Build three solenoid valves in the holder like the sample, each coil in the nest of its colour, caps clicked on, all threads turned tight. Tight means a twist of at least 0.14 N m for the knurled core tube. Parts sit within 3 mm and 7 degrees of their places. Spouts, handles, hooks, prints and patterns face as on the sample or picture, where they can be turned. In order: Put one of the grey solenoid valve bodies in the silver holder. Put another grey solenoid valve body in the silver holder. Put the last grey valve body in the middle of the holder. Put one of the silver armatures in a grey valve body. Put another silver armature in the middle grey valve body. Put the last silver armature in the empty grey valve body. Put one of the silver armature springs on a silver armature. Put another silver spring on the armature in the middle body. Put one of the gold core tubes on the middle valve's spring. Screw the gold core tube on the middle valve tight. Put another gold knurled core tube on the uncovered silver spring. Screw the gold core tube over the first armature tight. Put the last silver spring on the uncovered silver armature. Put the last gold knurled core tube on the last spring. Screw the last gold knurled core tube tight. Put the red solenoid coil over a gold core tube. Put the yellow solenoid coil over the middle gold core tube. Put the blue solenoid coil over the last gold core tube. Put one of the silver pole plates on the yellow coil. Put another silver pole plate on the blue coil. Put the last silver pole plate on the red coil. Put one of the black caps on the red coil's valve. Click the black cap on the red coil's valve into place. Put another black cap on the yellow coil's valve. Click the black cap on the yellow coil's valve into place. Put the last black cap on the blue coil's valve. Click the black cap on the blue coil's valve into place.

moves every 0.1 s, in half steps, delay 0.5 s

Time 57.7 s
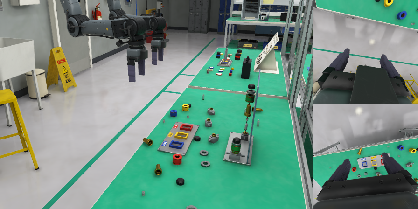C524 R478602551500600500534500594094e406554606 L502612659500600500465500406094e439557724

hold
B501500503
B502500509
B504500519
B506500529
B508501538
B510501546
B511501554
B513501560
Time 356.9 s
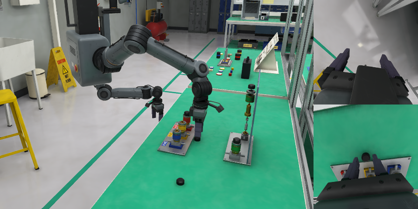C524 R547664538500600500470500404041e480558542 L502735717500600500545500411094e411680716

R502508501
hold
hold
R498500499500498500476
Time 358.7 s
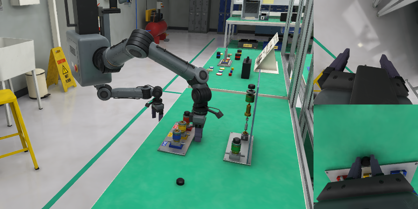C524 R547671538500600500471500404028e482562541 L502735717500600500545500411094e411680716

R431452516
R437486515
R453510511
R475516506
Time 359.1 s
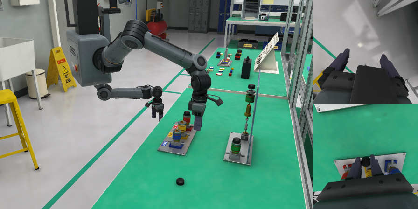C524 R545655539500600500471500404028e476552544 L502735717500600500545500411094e412680716

R494514501
hold
hold
R500500500
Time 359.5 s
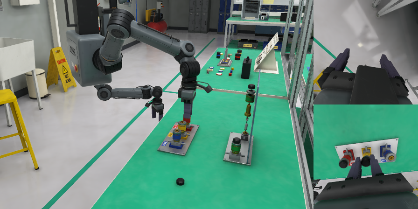C524 R533644542500600500471500404028e462544544 L502735717500600500545500411094e412680716

hold
R500502500
R500510500
R500518500
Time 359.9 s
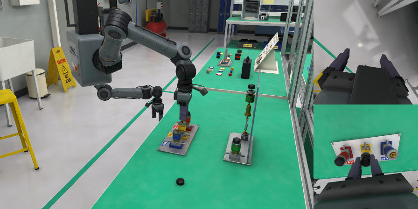C524 R530647543500600500471500404028e461545543 L502735717500600500545500411094e412680716

R500518500
R500516500500500500515
R500510500
hold
hold
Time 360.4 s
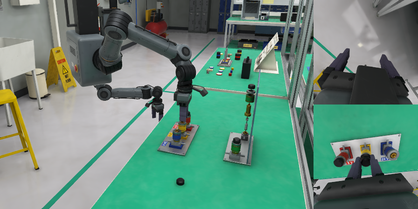C524 R530648543500600500471500404028e461545543 L502735717500600500545500411094e411680716

hold
hold
R497490501
R494480501
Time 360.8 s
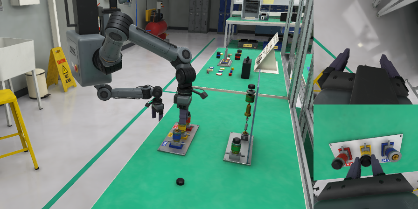C524 R530651543500600500471500404039e462546542 L502735717500600500545500411094e411680716

R494478501
R496482502
R499488502
R500496500
hold
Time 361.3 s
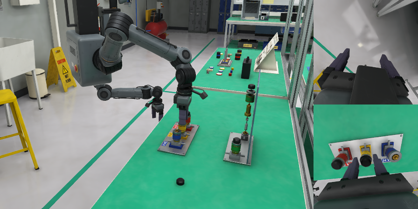C524 R529650543500600500471500404043e461546542 L502735717500600500545500411094e411680716

R500500500500500500460
R500500500500500500460
R500500500500500500460
hold
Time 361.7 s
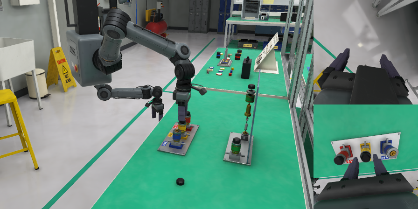C524 R529647543500600500471500404043e459544543 L502735717500600500545500411094e411680716

R500500500500500500465
hold
hold
hold
hold
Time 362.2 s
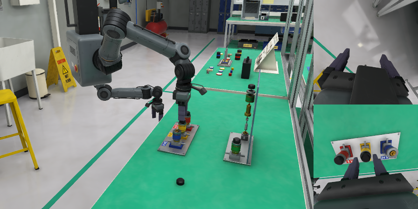C524 R529647543500600500471500404035e459544543 L502735717500600500545500411094e411680716

hold
R500504500
R500510500
R500514500
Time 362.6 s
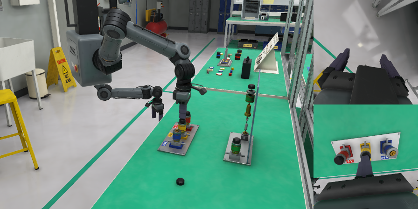C524 R529647543500600500471500404000e459544543 L502735717500600500545500411094e411680716

R500514500
R500518500
R500526500
R500528500
R497532501
R497534501
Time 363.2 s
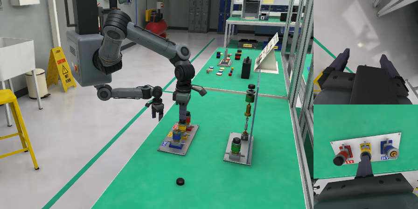C524 R529648543500600500471500404000e460545543 L502735717500600500545500411094e411680716

hold
hold
R499524502
R499514502
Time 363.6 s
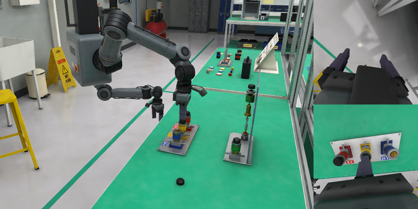C524 R529648543499600500471500404000e460545543 L502735717500600500545500411094e411680716

R500504500
R500496500
R500492500
R500490500
hold
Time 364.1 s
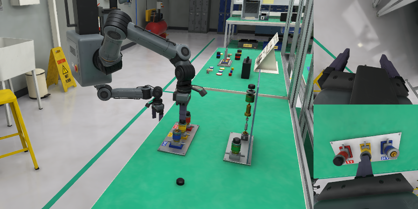C524 R529648543499600500471500404000e460545543 L502735717500600500545500411094e412680716

hold
hold
R499492486500500500540
R498484468500500500540
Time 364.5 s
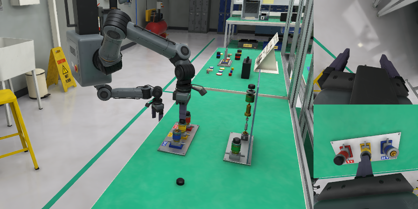C524 R529647543500600500471500404000e460545543 L502735717500600500545500411094e412680716

R494484440500502500540
R491492415500500500540
R489496399500500500538
R490498395
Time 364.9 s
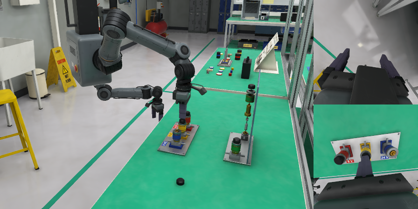C524 R528646543500600500471500404000e459544543 L502735717500600500545500411094e412680716

R489500392
R490502390
R491502393
R491500393
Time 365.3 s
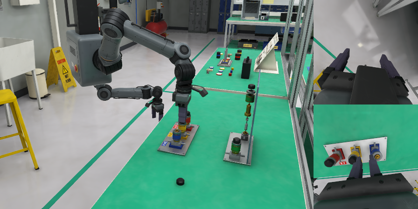C524 R527644528500600500471500404030e458543544 L502735717500600500545500411094e412680716

R489502392
R489508392
R490518395
R491530400
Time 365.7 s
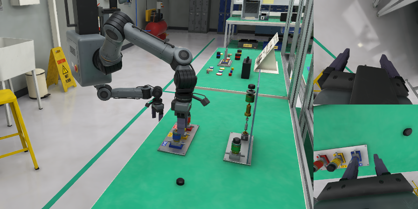C524 R525644504500600501471501404047e461546542 L502735717500600500545500411094e411680716

R492550410498500499500
R494568426
R495572455
R498564480
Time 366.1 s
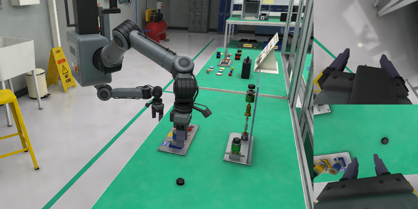C524 R522645480500600501471501404047e469554540 L502735717500600500545500411094e411680716

R502544492
R502524497
R503510499
hold
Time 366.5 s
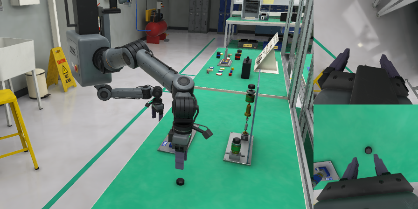C524 R520656462500600501471500404047e478572534 L502735717500600500545500411094e411680716

hold
hold
R500508500
R500520500
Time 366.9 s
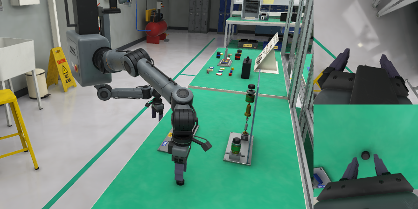C524 R520664460500600500471500404047e479580532 L502735717500600500545500411094e411680716

R500528500
R500528500
R500522500
R500516500
R500508500
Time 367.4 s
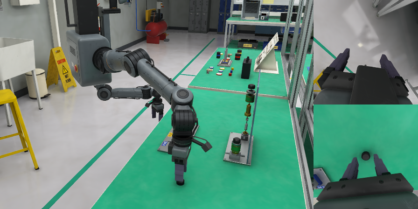C524 R520665461500600500471500404047e479580532 L502735717500600500545500411094e411680716

hold
hold
R500500500500500500470
hold
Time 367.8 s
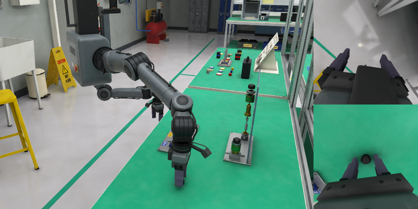C524 R520671461500600500471500404047e480584532 L502735717500600500545500411094e411680716

hold
hold
hold
hold
hold
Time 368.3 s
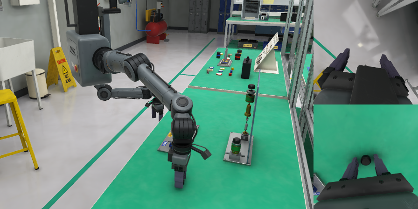C524 R520672461500600500471500404047e480584531 L502735717500600500545500411094e411680716

hold
R500484500
R499464502
R499438509
R501420522
R503416542
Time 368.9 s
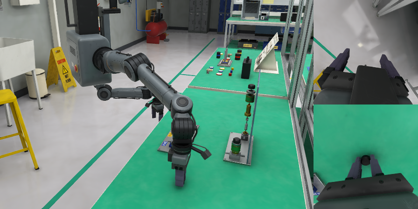C524 R520672461500600500471500404028e480584531 L502735717500600500545500411094e411680716

R501424564
R501440583
R501456594
R501472602
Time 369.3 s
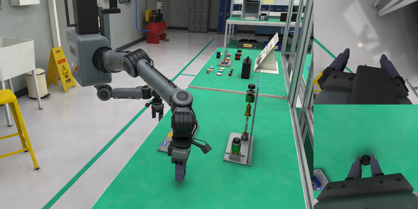C524 R520664462500600500471500404028e479578532 L502735717500600500545500411094e411680716

R500484603e449454513
R501492606
R501498606
R502502607
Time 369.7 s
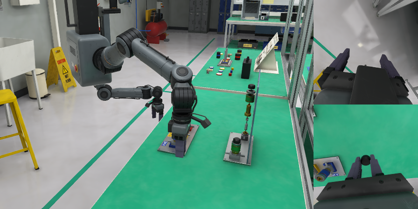C524 R520648474500600499471500404028e472559537 L502735717500600500545500411094e412680716

R502504600
R502508581
R501514559
R501516533
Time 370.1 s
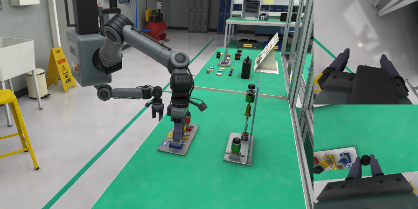C524 R521643497500600499471500404028e460547541 L502735717500600500545500411094e412680716

R502514513
hold
hold
hold
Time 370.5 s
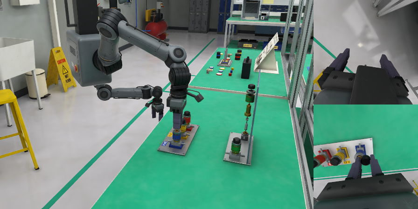C524 R521644518500600500471500404028e454543542 L502735717500600500545500411094e412680716

R498510499
R498520499
R500520500
R500516500500500500515
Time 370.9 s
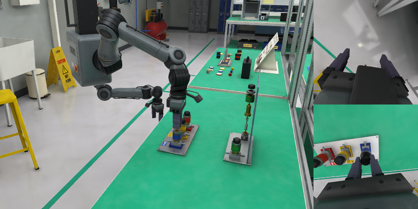C524 R521647522500600500471500404028e454544542 L502735717500600500545500411094e411680716

hold
hold
hold
hold
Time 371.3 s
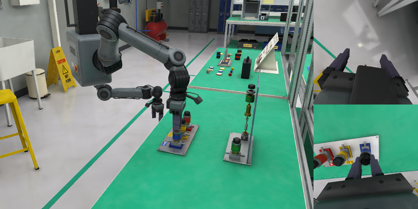C524 R521649522500600500471500404028e454545541 L502735717500600500545500411094e411680716

hold
hold
hold
R500490500
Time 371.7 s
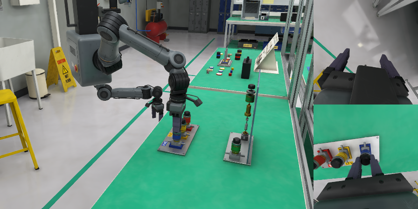C524 R521651522500600500471500404028e455546540 L502735717500600500545500411094e411680716

R500482500
R500478500
R500480500
R500488500
hold
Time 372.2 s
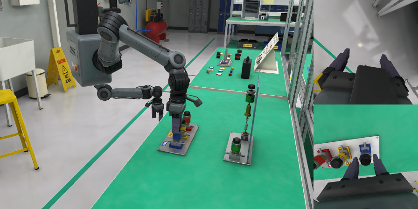C524 R521651522500600500471500404043e455546540 L502735717500600500545500411094e412680716

hold
R500500500500500500460
R500500500500500500460
R500500500500500500460
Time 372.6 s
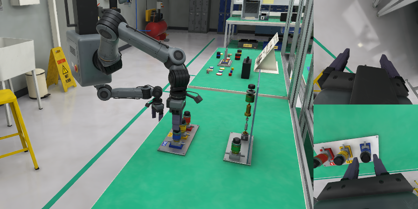C524 R521647522500600500471500404043e454544542 L502735717500600500545500411094e411680716

hold
R500500500500500500460
hold
hold
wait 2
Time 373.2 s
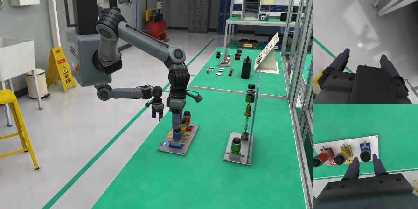C524 R521646522500600500471500404033e454544542 L502735717500600500545500411094e411680716

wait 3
R500504500
R500510500
R500514500
R500514500
R500518500
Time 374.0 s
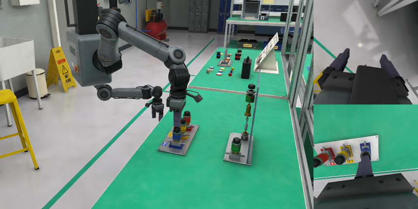C524 R521646522500600500471500404000e454544542 L502735717500600500545500411094e411680716

R499524502
R500528500
R500532500
hold
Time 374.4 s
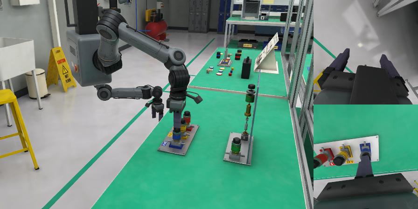C524 R521648522500600500471500404000e454545541 L502735717500600500545500411094e411680716

R497534501
hold
hold
R499524502
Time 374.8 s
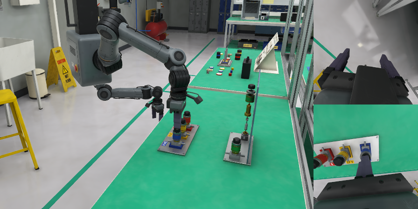C524 R521648522500600501471500404000e454545541 L502735717500600500545500411094e411680716

R499514502
R499504502
R500496500
R500492500
R501490498
hold
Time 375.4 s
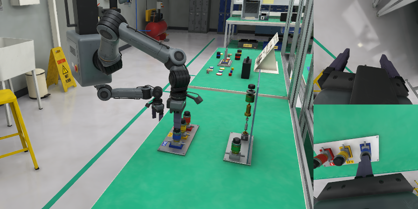C524 R521648522500600500471500404000e454545541 L502735717500600500545500411094e412680716

R500498500
hold
hold
R500490500500500500540
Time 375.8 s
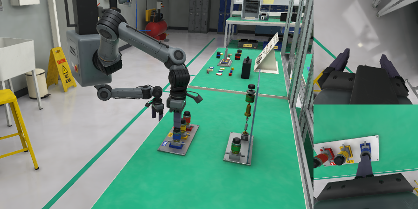C524 R521647522500600500471500404000e454544542 L502735717500600500545500411094e412680716

R500476500500500500540
R500462500500500500540e489494503
R500454500500500500540e485498498
R500460500500500500540e488500497
R500472500500500500540e494502499
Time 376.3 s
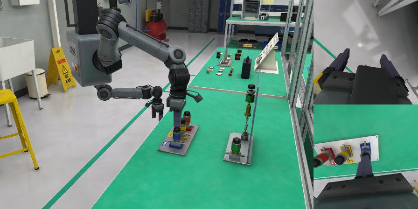C524 R521646522500600500471500404000e454544542 L502735717500600500545500411094e412680716

R500488500500500500540e498502499
R500496500500500500540e501500498
R500500500500500500529
hold
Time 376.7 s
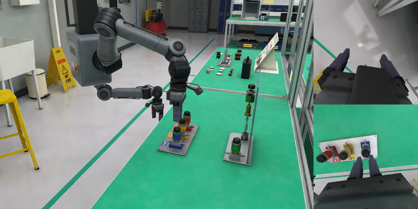C524 R521638522500600500471500404029e451543543 L502735717500600500545500411094e412680716

hold
hold
hold
hold
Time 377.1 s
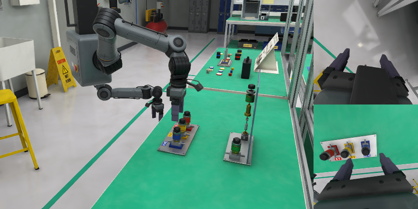C524 R521635522500600500471500404087e450543542 L502735717500600500545500411094e411680716

hold
hold
hold
hold
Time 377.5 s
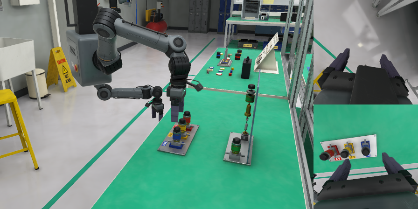C524 R521635522500600500471500404094e450543542 L502735717500600500545500411094e411679716

hold
hold
hold
hold
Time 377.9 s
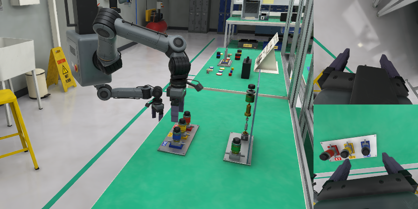C524 R521635522500600500471500404094e450543542 L502735717500600500545500411094e412679716

done
